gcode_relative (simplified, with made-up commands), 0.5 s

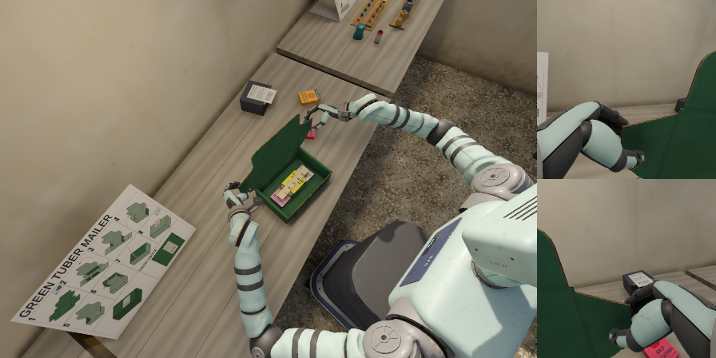R 600 -172 178, 24 72 -65, 95 -32 -1, 25, tips 13 21 104, 17 59 105, 3 59 105. L 602 164 179, 23 -73 -65, -95 -30 1, 26, tips 13 -20 105, 18 -59 105, 4 -58 105. Base. Camera 309 301 937, 30 -26 -92, -72 -69 -4

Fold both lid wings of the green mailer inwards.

T1 G91 G1 X0.0 Y0.0 Z0.0 A0.0 B0.0 C0.0 S12.5
T1 M100 (thumb) 0.0 7.2 -0.1
T1 M100 (index) 0.0 -7.7 0.1
T1 M100 (middle) 0.0 -9.4 0.1
T2 G91 G1 X-0.3 Y0.0 Z-0.1 A0.0 B0.0 C0.0 S7.8
T2 M100 (thumb) 0.0 -11.0 0.1
T2 M100 (index) 0.0 8.9 -0.4
T2 M100 (middle) 0.1 9.2 0.0
